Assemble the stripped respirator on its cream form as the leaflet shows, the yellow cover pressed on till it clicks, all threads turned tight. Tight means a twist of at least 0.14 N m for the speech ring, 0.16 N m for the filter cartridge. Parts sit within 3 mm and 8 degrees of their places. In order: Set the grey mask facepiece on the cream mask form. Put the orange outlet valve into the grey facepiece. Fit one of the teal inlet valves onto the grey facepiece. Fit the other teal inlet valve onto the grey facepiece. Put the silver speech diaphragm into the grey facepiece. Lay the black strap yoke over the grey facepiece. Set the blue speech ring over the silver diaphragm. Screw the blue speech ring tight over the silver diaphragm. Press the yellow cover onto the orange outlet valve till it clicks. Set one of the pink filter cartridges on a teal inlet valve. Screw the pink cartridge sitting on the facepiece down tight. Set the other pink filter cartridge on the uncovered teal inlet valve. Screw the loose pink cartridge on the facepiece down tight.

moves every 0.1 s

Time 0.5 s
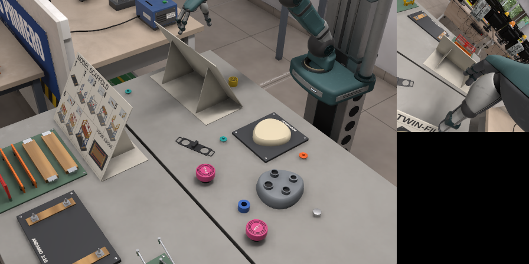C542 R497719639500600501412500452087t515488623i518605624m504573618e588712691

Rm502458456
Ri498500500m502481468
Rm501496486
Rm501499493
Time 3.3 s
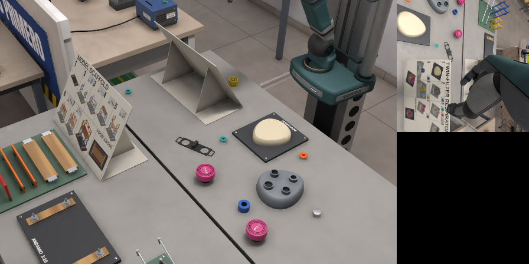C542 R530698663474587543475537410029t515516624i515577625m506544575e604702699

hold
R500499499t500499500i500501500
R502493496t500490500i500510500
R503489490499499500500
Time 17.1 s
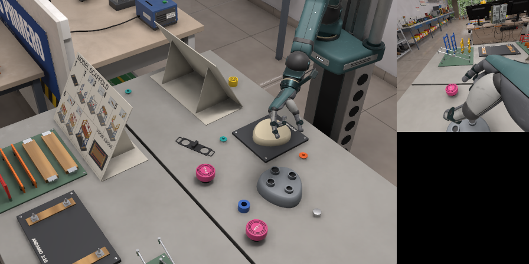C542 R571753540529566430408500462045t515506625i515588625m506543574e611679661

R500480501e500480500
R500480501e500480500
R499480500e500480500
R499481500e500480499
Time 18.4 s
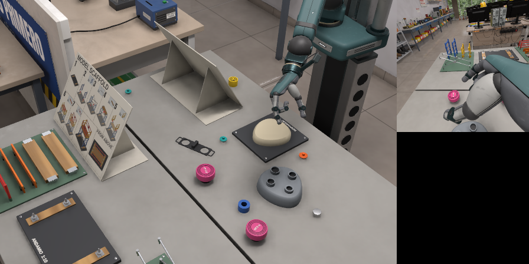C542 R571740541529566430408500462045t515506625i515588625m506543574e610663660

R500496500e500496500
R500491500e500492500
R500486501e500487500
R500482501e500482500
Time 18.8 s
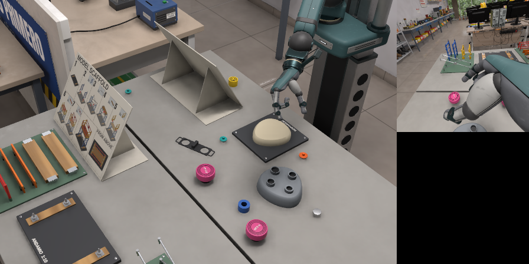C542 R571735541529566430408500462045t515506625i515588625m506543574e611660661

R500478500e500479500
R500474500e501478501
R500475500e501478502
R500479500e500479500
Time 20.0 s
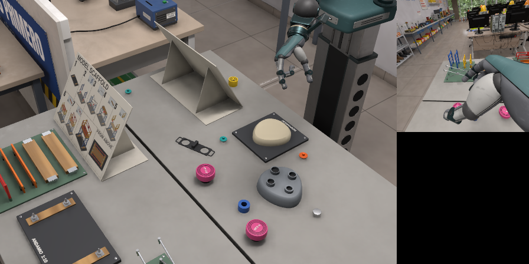C542 R571706541529566430408500462045t515506625i515588625m506543574e611632661

R500479500e500479500
R500479500e500480500
R500480500e500480500
R500481500e500480500
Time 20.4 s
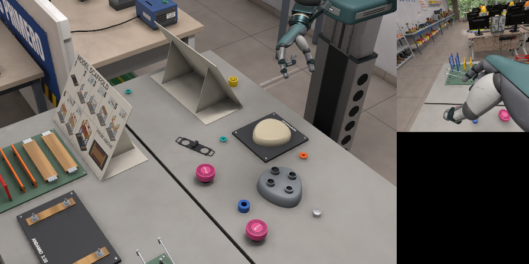C542 R571697540529566430408500462045t515506625i515588625m506543574e611623661

R500481501e500480500
R500480501e500480500
R500480500e500480500
R500481500e500480499
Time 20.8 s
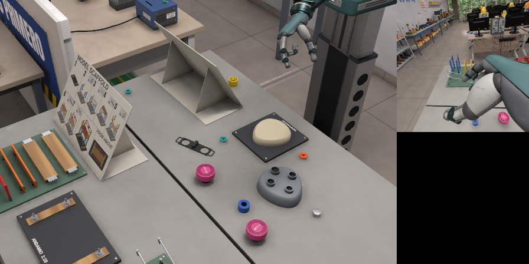C542 R571688541529566430408500462045t515506625i515588625m506543574e611614661

R500483500e499481499
R500487500e499484498
R500492500e499490499
hold
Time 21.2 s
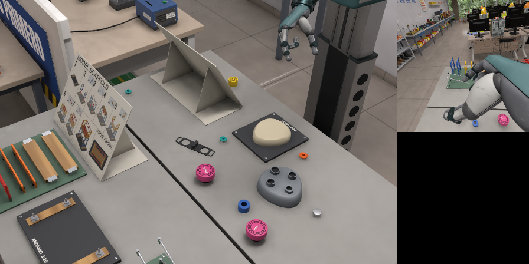C542 R571684541529566430408500462045t515506625i515588625m506543574e610607660

hold
hold
hold
hold
B502500500
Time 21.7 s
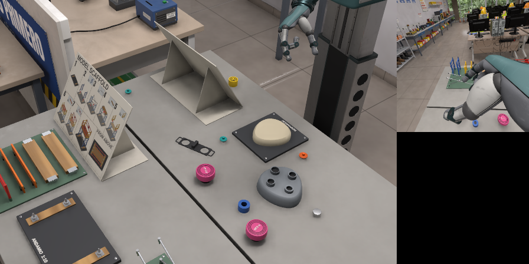C542 R571684541529566430408500462045t515506625i515588625m506543574e610607660

B512500500
B527500500
B541500500
B549500500
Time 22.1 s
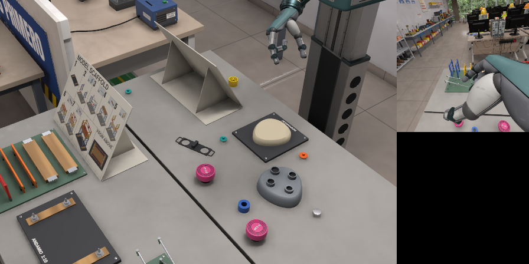C542 R559684534529566430408500462045t515506625i515588625m506543574e601607655

B549500500
B542500500
B528500500
R502498502 B512500500
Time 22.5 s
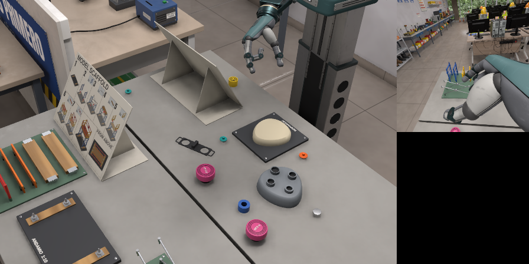C542 R545684526529566430408500462045t515506625i515588625m506543574e585607647

hold
hold
hold
hold
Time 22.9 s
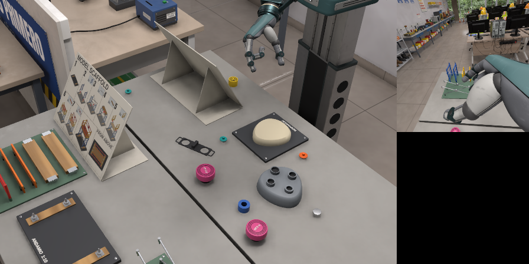C542 R546683527529566430408500462045t515506625i515588625m506543574e585607647

R502511500502497504500t500496500i500504500
R507521501504493509500
R509531501506490513500
R510539500507488515500
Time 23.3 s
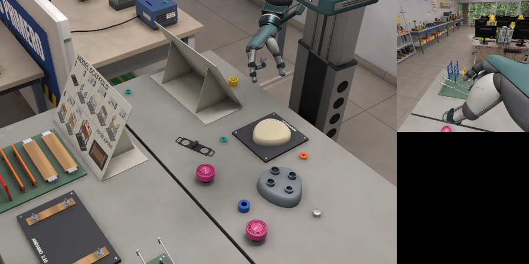C542 R548695527526574438414489451050t515502625i515592625m506543574e585610644

R511544500508486517500
R513547501509485518500
R514548502509485519500
R514548503508484519500
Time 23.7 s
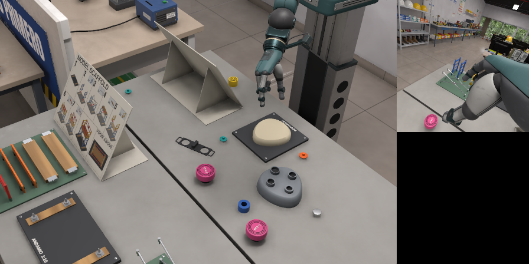C542 R553716528515588454433475430051t515502625i515592625m506543574e584618637

R513548503508484518500
R513548503508485518500
R514548503508484518500
R514548504508484518500
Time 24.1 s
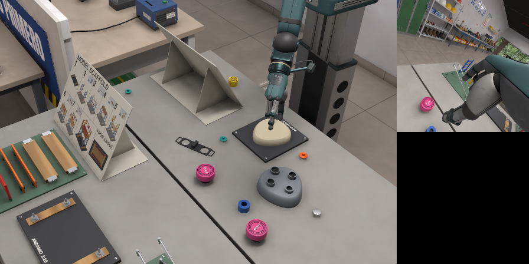C542 R558735530501594466456470415051t515502625i515592625m506543574e584629629

R514548505508484518500
R513548504507484518500
R514549505507483518500
R514550505507483518500
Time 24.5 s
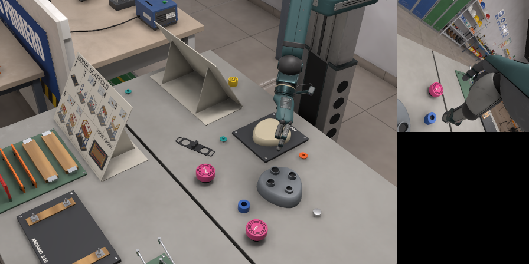C542 R563757532482595475488472405051t515502625i515592625m506543574e586643623

R514550506507483518500
R514549507507483517500
R514547508506483517500
R513546508506483517500
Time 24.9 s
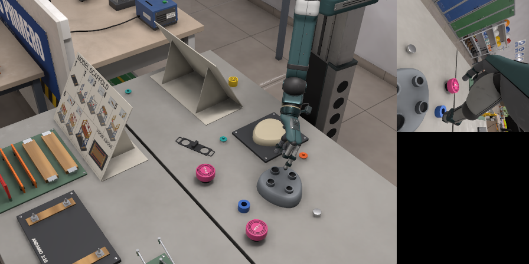C542 R568779535463590477520484403051t515502625i515592625m506543574e588659619

R512543507506484516500
R511539507505485514500
R509532506503489511500
R507525504502492507500
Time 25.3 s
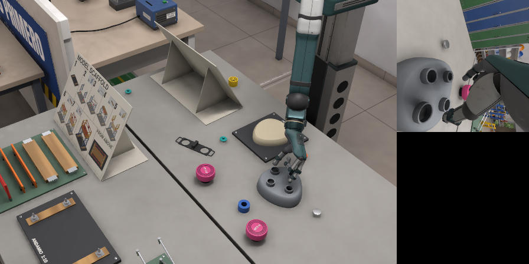C542 R572796538449582474542498409051t515502625i515592625m506543574e591673618

R504513502501496503500
hold
R501500501500500500500
hold
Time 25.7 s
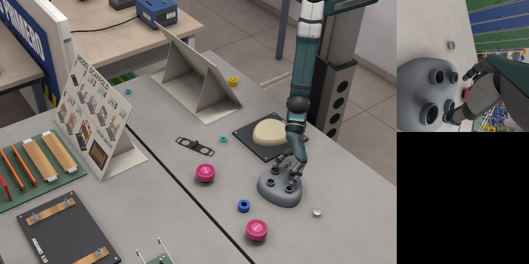C542 R573799539448581473545500411051t515502625i515592625m506543574e592676618

R500501500
R500508501
R501515502501500499500
R501516501
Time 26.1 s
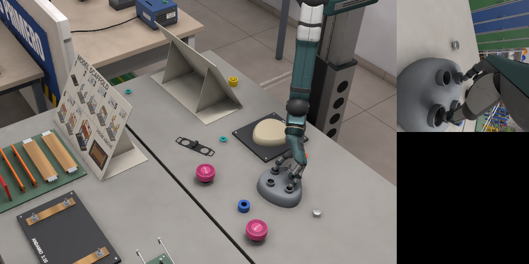C542 R573804539448582474545501411051t515502625i515592625m506543574e592680618

R501514501
R500508501
R500503501500500500500
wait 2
Rt501503499i501495500
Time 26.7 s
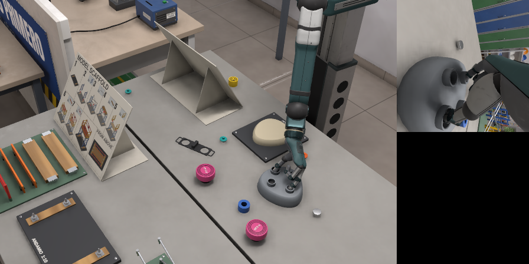C542 R573806539448582474545500411050t514502625i515591625m506543574e592684619

Rt501503500
Rt501504500i501495500
Rt500506500i500499500
Rt500505500
Rt501505500
Rt501503501i501494501
Rt502504501i501491501m500500497
hold
